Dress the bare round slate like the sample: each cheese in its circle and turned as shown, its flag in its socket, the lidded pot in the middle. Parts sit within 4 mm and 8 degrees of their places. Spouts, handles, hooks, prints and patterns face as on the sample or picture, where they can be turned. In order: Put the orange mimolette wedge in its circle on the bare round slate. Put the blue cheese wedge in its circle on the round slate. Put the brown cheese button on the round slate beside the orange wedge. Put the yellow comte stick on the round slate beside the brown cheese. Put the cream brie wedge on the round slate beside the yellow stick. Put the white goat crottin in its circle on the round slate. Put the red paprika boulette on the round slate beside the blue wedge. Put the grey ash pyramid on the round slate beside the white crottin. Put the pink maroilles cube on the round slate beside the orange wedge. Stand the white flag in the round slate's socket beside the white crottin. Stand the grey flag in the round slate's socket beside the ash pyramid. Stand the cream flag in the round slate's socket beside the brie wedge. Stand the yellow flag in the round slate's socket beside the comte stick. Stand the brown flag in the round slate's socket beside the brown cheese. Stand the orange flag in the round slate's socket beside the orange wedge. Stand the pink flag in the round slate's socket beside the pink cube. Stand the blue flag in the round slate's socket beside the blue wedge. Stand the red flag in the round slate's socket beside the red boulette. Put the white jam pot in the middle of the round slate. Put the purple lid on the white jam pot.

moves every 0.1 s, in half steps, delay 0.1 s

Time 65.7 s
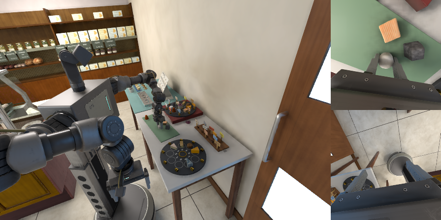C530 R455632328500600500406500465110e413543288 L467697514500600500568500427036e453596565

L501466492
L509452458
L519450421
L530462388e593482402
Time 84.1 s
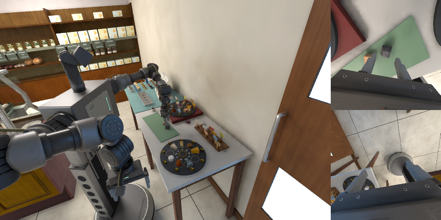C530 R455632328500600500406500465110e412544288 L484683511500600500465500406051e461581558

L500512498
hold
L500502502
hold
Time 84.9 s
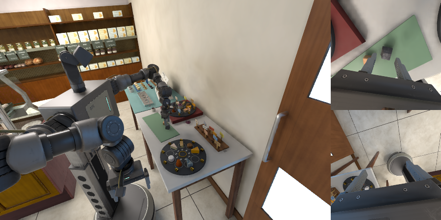C530 R455632328500600500406500465110e413544288 L484685511500600500465500406051e462583557

L498514498500502500500
L500530496
L500548498
L502550500
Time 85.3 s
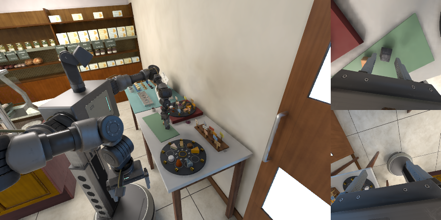C530 R455632328500600500406500465110e413544288 L484689510500600500464500407051e463585556

L500540502e498534502
L500524500e496528504
hold
L500502500
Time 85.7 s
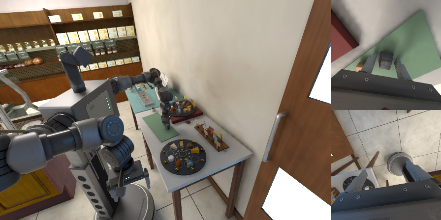C530 R455632328500600500406500465110e413544288 L484696510500600500464500407051e463591556

hold
hold
L500500500500502500497
L498500500500502500496
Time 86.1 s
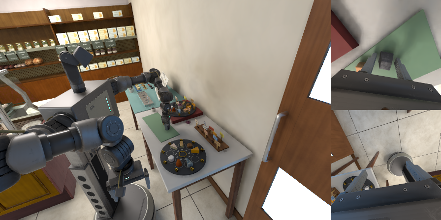C530 R455632328500600500406500465110e412544288 L484696510500600500464500407051e463592556

hold
L500500500500500500497
hold
L500500500500498500497
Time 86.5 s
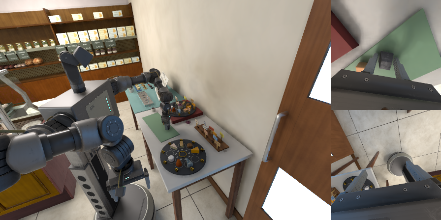C530 R455632328500600500406500465110e412544288 L484696510500600500463500407044e463592556

hold
L500500500500500500497
hold
L500500500500500500497
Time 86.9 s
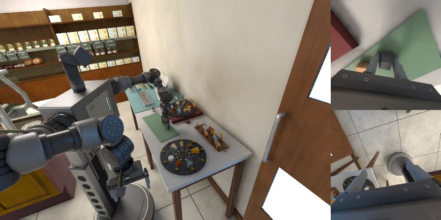C530 R455632328500600500406500465110e412544288 L484697510500600500464500407038e463592556

hold
L500500500500500500497
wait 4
L500484500
L500468494
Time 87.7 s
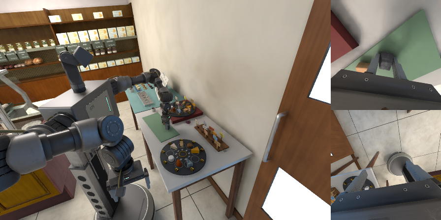C530 R455632328500600500406500465110e412544288 L484697510500600500464500407035e463592556

L500450468
L502444436500498500500
L504458402500494500500
L506480378500492502500e569492402
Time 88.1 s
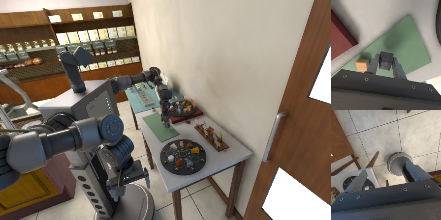C530 R455632328500600500406500465110e412544288 L484687502501600500465500406035e468587550

L505496366500490502500e572500383
L507500362500490500500
L505500364500488500500
L505498366498488500500
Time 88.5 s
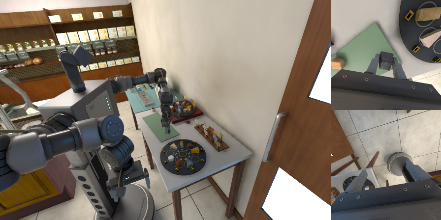C530 R455632328500600500406500465110e413544288 L485686479500600500470500404035e479587532

L505498366500488500500
L505500366500490500500e527508367
L504506372500492500500e516508375
L505514388498494498500e507514392
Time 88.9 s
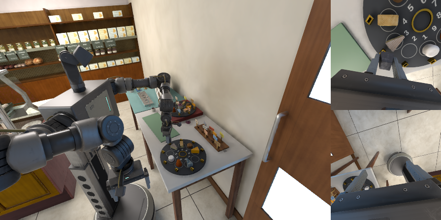C530 R455632328500600500406500465110e413544288 L486686453499600500478500402035e486590506

L503522426
L500530464
L501526492500500500500
L500520500
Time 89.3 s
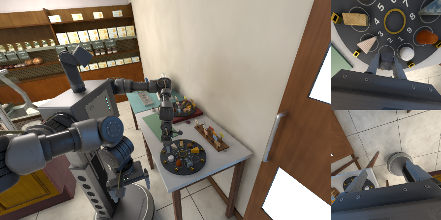C530 R455632327500600500406500465110e413544288 L487690436500600500481500402035e487593490

L500512500
L500506500
hold
hold
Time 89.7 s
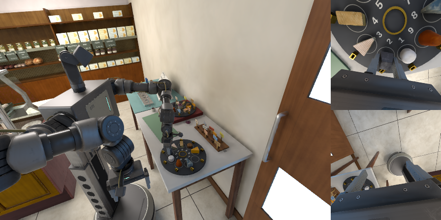C530 R455632328500600500406500465110e413544288 L487693436500600500481500402035e487595489

hold
hold
hold
L502506500
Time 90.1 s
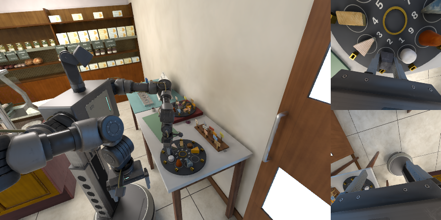C530 R455632328500600500406500465110e413544288 L487693436500600500481500402035e487595489

L502512500
L502514502
L500514502
hold
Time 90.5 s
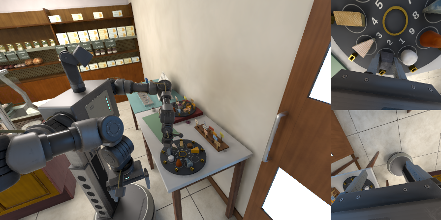C530 R455632328500600500406500465110e413544288 L487694436500600500481500402035e486596489

hold
hold
L500500500500500500510
hold
hold
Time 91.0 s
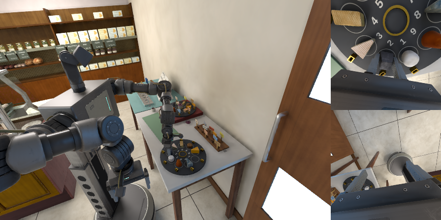C530 R455632328500600500406500465110e413544288 L487696436500600500481500402035e486597489

hold
hold
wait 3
L500486500
L500466502
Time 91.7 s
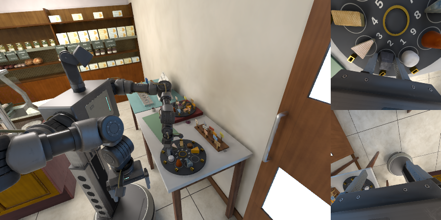C530 R455632328500600500406500465110e413544288 L487696436500600500481500402045e486597489

L499432510
L496412524
L494420562500502500500
L489446600
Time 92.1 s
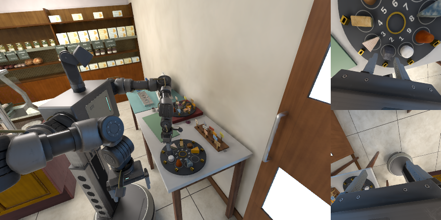C530 R455632328500600500406500465110e413544288 L487680441501600500481500402045e487587497

L488476625e486472623
L487492633
L485500635
L485500635500502502500
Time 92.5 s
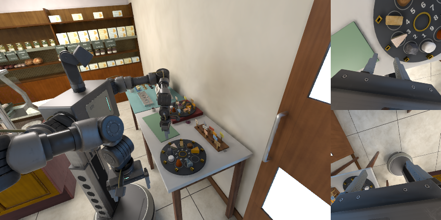C530 R455632328500600500406500465110e413544288 L485677464500600500480500402045e484583515

L485500635
L485500635e434496626
L485500635e426490617
L485500633500502500500
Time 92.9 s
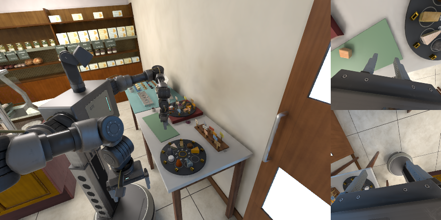C530 R455632328500600500406500465110e413544288 L482677491500600500479499402045e473583542

L485500633
L485504631
L488520619502500500500
L490538596
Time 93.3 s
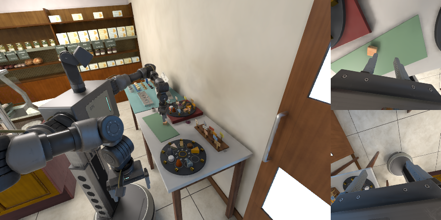C530 R455632328500600500406500465110e412544288 L479678517500600499478499402045e455583564

L494546558
L498542524
L502530502
L500520498
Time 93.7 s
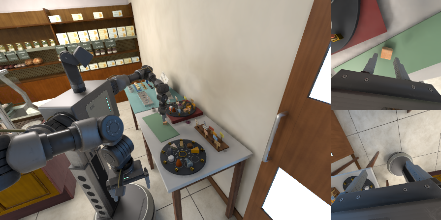C530 R455632328500600500406500465110e412544288 L478686528500600500478500402045e447587571

L500510498
L498506500
L500502500
hold
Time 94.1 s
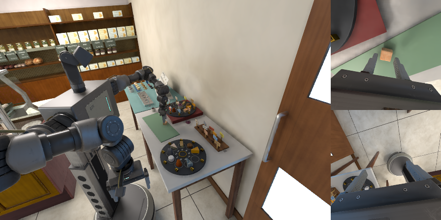C530 R455632328500600500406500465110e412544288 L478688527500600500478500402045e448589570

hold
hold
L500506500500498500500
L502516500500494500500e508498495
L502528500e511504493
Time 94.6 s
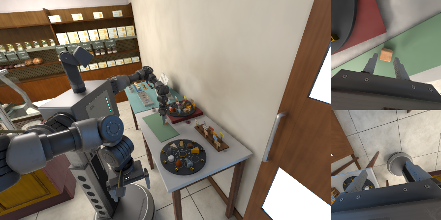C530 R455632328500600500406500465110e413544288 L478689527500600500479500402045e448589569

L500536500
L498534500500498500500
L500524500
L500512500
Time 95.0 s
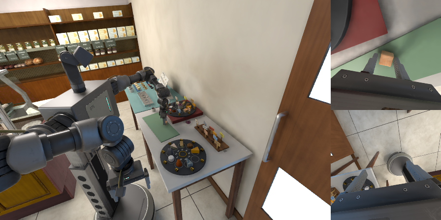C530 R455632328500600500406500465110e412544288 L478695527500600500481500402045e450591568

hold
hold
hold
L500500500500500500497
hold
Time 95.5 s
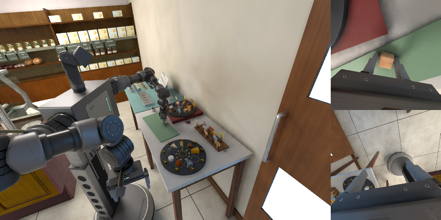C530 R455632328500600500406500465110e412544288 L478697527500600500482500402045e450592568

L500500500500500500497
hold
L500498500500500500497
hold
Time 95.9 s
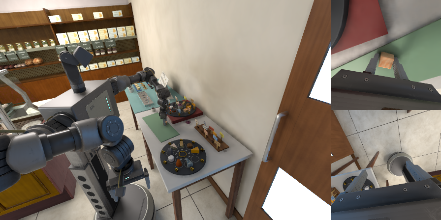C530 R455632328500600500406500465110e412544288 L478697527500600500482500402040e450592568

L500500500500500500497
hold
L500500500500500500497
hold
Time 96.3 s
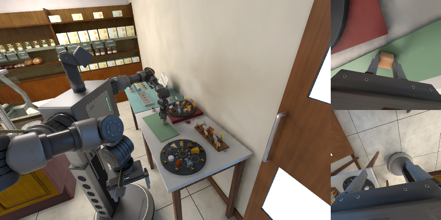C530 R455632328500600500406500465110e412544288 L478697527500600500482500402033e450592568

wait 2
L500482500
L500462496
L510434477500502500500
L521422451500504500500
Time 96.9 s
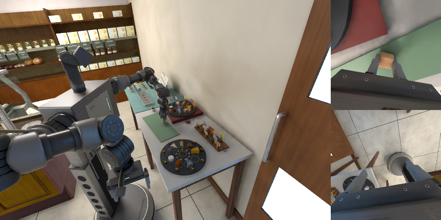C530 R455632328500600500406500465110e412544288 L479693527500600500482500402033e449590569

L540440414500506500500
L554472387500508500500
L563494370500510500500e601492392
L563500368500512502500
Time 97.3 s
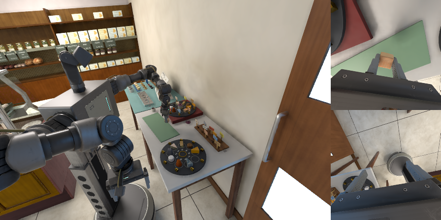C530 R455632328500600500406500465110e412544288 L485682512500600500478500402033e459585560

L561500370500514500500
L559500370500514500500
L559498370500516498500
L561498370500516500500
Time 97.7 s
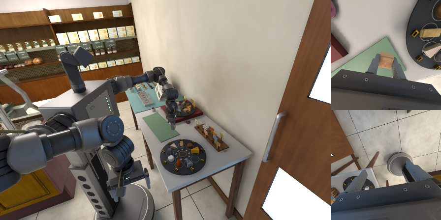C530 R455632328500600500406500465110e413544288 L498682486500600500470500405033e477585536

L563500368500518500500e545502363
L563500368500516500500e535500358
L561498368500516498500e524502353
L561498370498514498500e512504352
